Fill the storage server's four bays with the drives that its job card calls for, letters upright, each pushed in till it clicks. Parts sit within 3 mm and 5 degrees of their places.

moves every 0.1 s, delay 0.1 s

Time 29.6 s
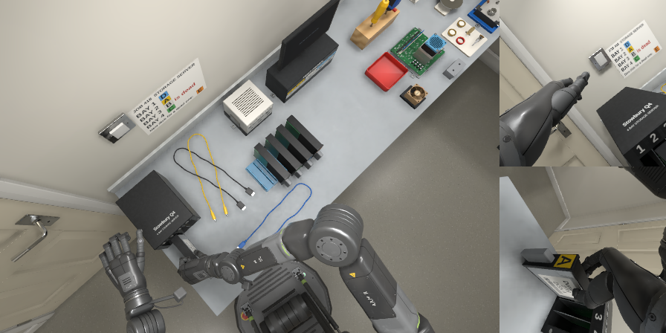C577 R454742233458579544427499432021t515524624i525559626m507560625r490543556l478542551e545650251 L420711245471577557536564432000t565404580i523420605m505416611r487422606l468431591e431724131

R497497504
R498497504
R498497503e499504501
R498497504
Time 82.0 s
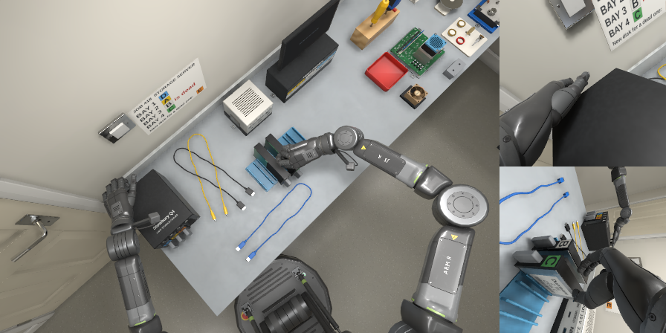C577 R532736318457580542426496432034t515522624i524571626m506571625r490540566l479539559e621669265 L404742284496594533550531419000t565404580i523420605m505416611r487422606l468432591e440715173

R501510503
R503507502500500501500
R503508502
R502509502
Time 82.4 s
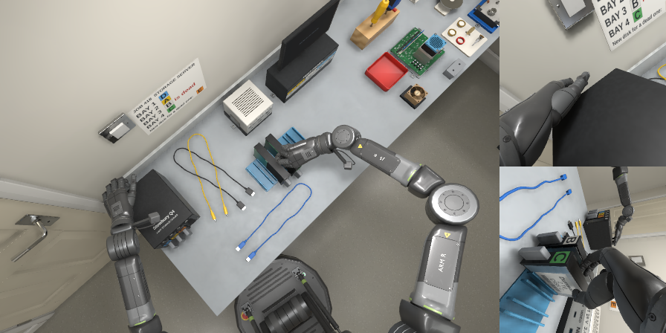C577 R533741319456580542426494433034t515522624i524571626m506571625r490540566l479539559e619672266 L405742284496594534550531419000t565404580i523420605m505416611r487422606l468432591e440715173

R500509500
hold
R500502498
Rm501500501
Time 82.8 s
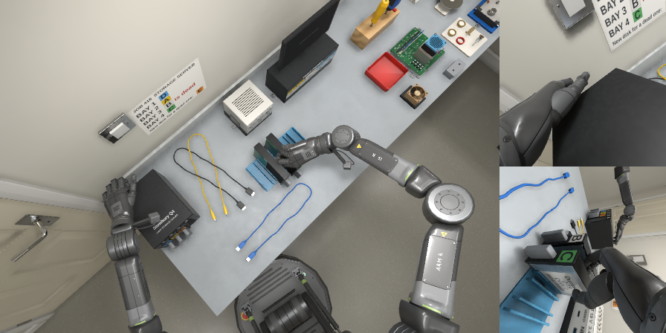C577 R533744320456580542426494433034t515522624i524571626m506571625r490540566l479539559e618675267 L405742284496594533550531419000t565404580i523420605m505416611r487422606l468432591e440715173

hold
Rm501501501
Rt500501500i500497500m501500500
R499499498t500504501i500494500
R498499498i500494500
R497499498t500504500i500500499
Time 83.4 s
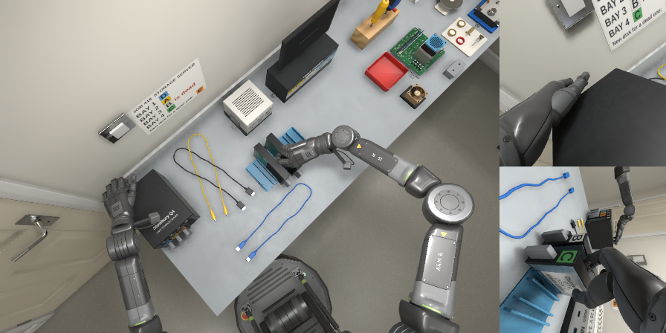C577 R533744320456580541426494433031t515523624i524569626m506570625r490540566l479539559e618675267 L405742284496594533550531419000t565404580i523420605m505416611r487422606l468432591e440715173

Rt500506500m500501500
R498500499t500506500i500502500
Rt500505500
Rt500501499m500499500
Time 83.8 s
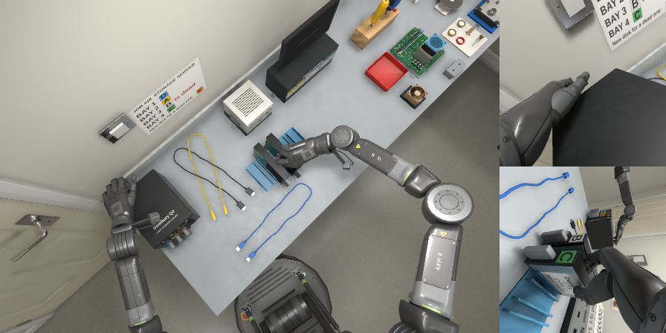C577 R532744320456580541426494433025t515529625i524569625m506569625r490540566l479539559e618675267 L405742284496594533550531419000t565404580i523420605m505416611r487422606l468432591e440715173

Rt501509497i499495499m500495499r500500499l500500499
Rt502519493i499490497m500490496r500500497l500500497
Rt503526490i498487496m499487495
Rr500500497l501501497
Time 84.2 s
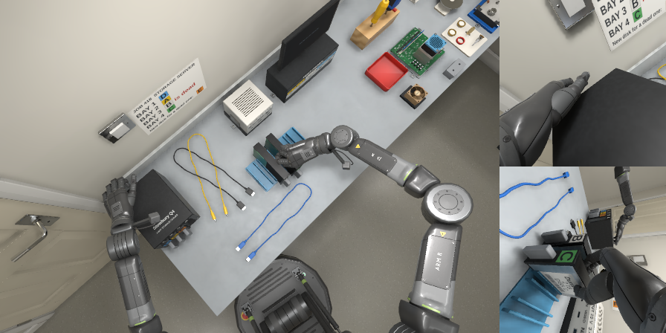C577 R532744320456580541426494433022t515531624i524568625m506568625r490540565l478539558e617675267 L405742284496594533550531419000t565404580i523420605m505416611r487422606l468432591e440715173

Ri499489497r500500497l501501498
Ri499489497m500488496r500500497l501501498
R499497498t502522492i499491497m500489496r500500497l500500498
R498491497502500498500t502517494i499493498m500492497r500500497l500500498 L503499502
R498484497503500497500t502520493i499492498m500490497l500500498 L507498505
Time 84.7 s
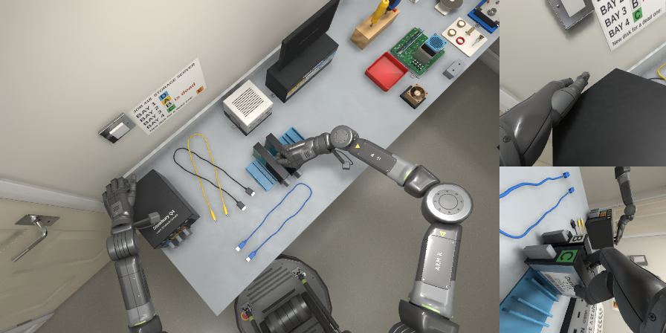C577 R532744320456580541426495433021t515532624i523568625m506568625r490540560l479541554e617675267 L405742284496594533550531419000t565404580i523420605m505416611r487422606l468432591e440715173

R497474496503500497500t502523492i499490498m500489496r500501498l500501498 L510498507
R499466496502500498500t501525490i499488497m500488495 L510498506
R501454495l500501499 L510498507
R502447494r499501499 L510498508
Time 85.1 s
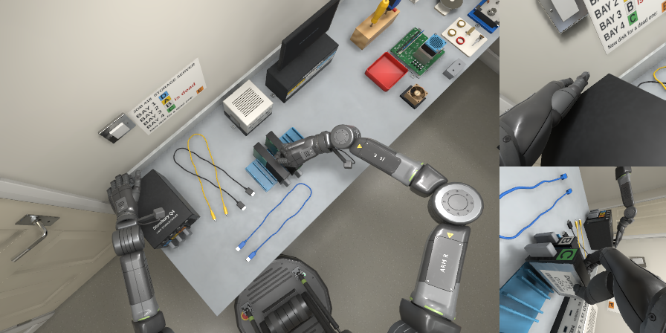C577 R531735319459580544426500432021t516532624i524568625m507568625r491541557l478541552e619669266 L408742287497594533550531419000t565404580i523420605m505416611r487422606l468432591e441715175

R499443488 L510498508
R494447479 L510499508
R485462466r500502499 L510499507
R478481455500500501500e507492495 L509499507
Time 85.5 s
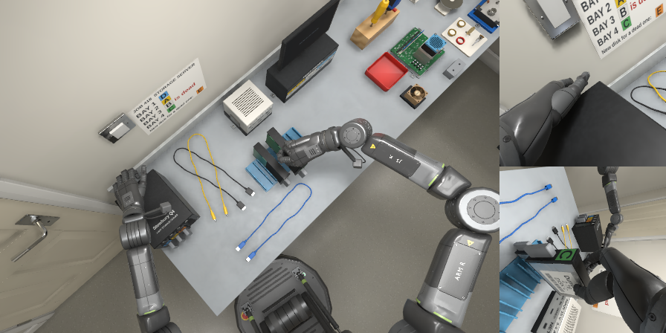C577 R531715314459580544426500432021t516532624i524568625m507568625r490541557l478542551e623659263 L412742292497594533550531419000t565404580i523420605m505416611r487422606l468432591e444714179

R473499449e503502499 L509499507
R472508449e497500501 L509499508
R472513449499499501500t500524491m499487495e489494503 L509498508
R472514449e483488504 L509498507
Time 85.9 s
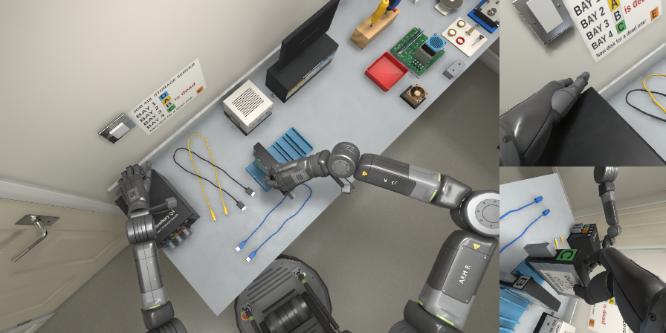C577 R520716295459580544426499432021t516532624i524568625m507568625r490543556l478542551e625657262 L416742295497594533550530419000t565404580i523420605m505416611r487422606l468432591e446713182

R472514449499499501500e476486505 L505498503
R471513449e470479504
R471513450e460475503
R469513450500500501500e448469500
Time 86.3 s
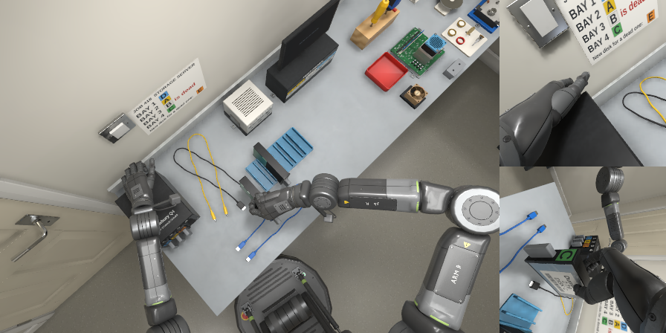C577 R508723275458580543427498432021t516532624i524568625m507568625r490543556l478542551e616651263 L418742297496594533550531419000t565404580i523420605m505416611r487422606l468432591e448712184

R467513452e439468497
R465512454499499501500e432473492
R461513457500500501500e426479487
R458513455
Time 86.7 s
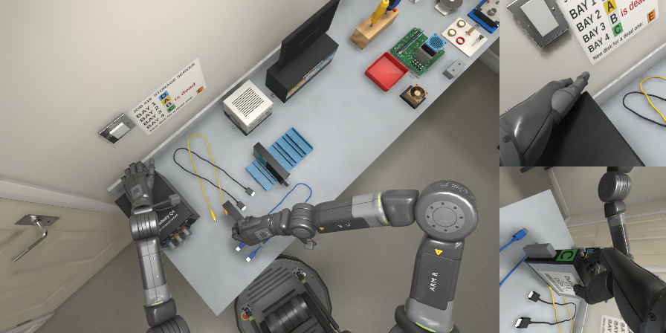C577 R495729258457580542427497431021t516532624i524568625m507568625r490543556l478542551e593638262 L418742297496594533550531419000t565404580i523420605m505416611r487422606l468432591e448712184

R458512460
R459511464e443505485
R465514475e458518494
R471515488e473524502
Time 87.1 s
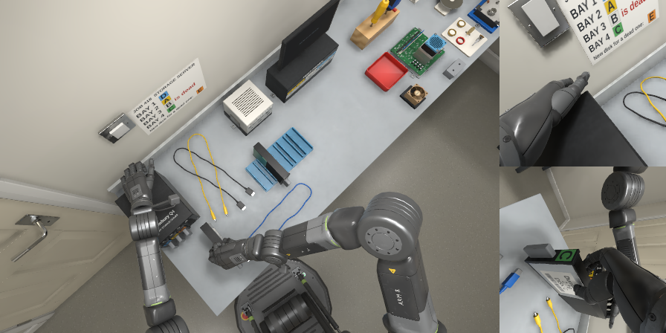C577 R478735242457580542427497431021t516532624i524568625m507568625r490543556l478542551e565635255 L418742296497594534550531419000t565404580i523420605m505416611r487422606l468432591e448713184

R481513498t499524491e486524506
R489508503
R496503503
R499500502
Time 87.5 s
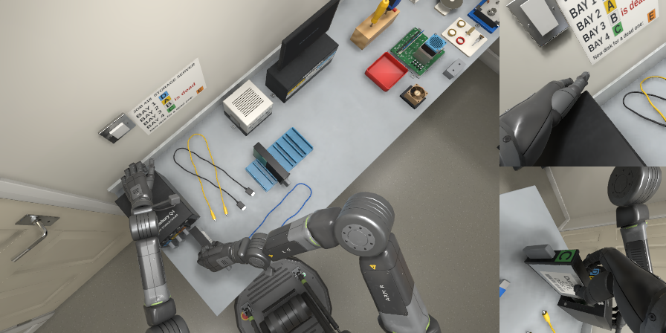C577 R470741242457580542427497431021t516532624i524568625m507568625r490543556l478542551e557643256 L418742297497594533550531419000t565404580i523420605m505416611r487422606l468432591e448713184

hold
hold
R501497500
hold
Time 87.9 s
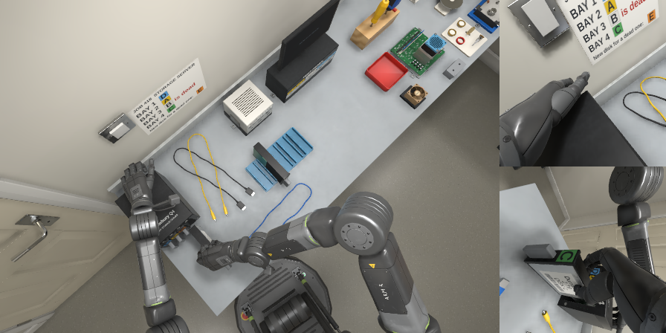C577 R470741242457580542427496431021t515532624i524568625m507568625r490543556l478542551e556644256 L418742297497594534550531419000t565404580i523420605m505416611r487422606l468432591e448713184

hold
L502498499
hold
R503497499
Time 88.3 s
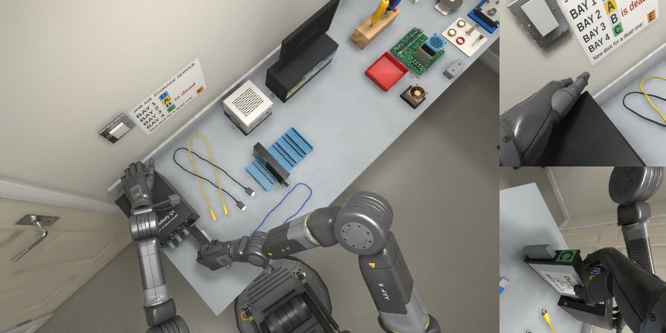C577 R470741242457580542427496431021t515532624i524568625m507568625r490543556l478542551e557644256 L418742297497594534550531419000t565404580i523420605m505416611r487422606l468432591e448713184

hold
hold
hold
hold
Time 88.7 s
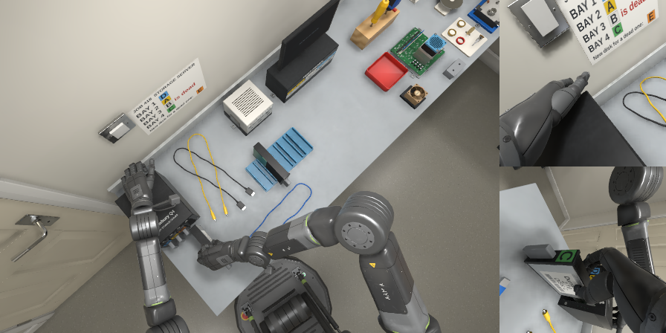C577 R470741242457580542427496431021t515532624i524568625m507568625r490543556l478542551e557644257 L418742297497594534550531419000t565404580i523420605m505416611r487422606l468432591e448713184

R500497501e503506504
R499497503
R498497504
R498498504
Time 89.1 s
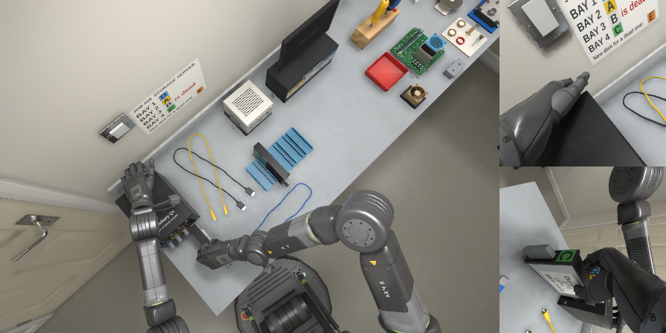C577 R469741243457580542427496431021t515532624i524568625m507568625r490543556l478542551e558646258 L418742297497594534550531419000t565404580i523420605m505416611r487422606l468432591e448713184

R498498504
R498498504
R497497504501500501500
R497497503
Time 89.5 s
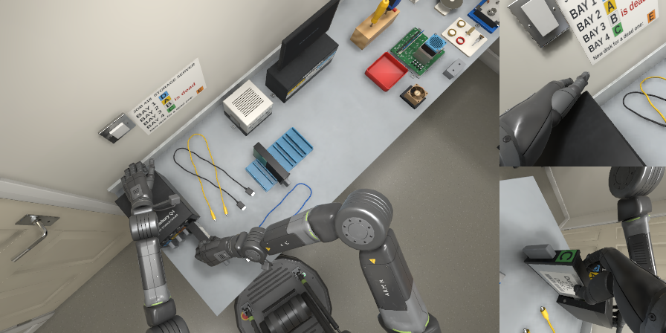C577 R468742245457580542427496431021t515532624i524568625m507568625r490543556l478542551e558647258 L418742297497594534550531419000t565404580i523420605m505416611r487422606l468432591e448713184

R497497503
R497497503500500500500
R497497504
R497497503
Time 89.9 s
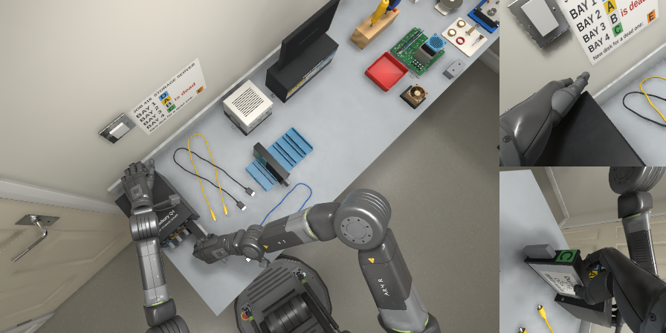C577 R466742247456579542427497431021t515532624i524568625m507568625r490543556l478542551e558648259 L418742297497594534550531419000t565404580i523420605m505416611r487422606l468432591e448713184

R497497503
R497496503
R497497503
R497497504
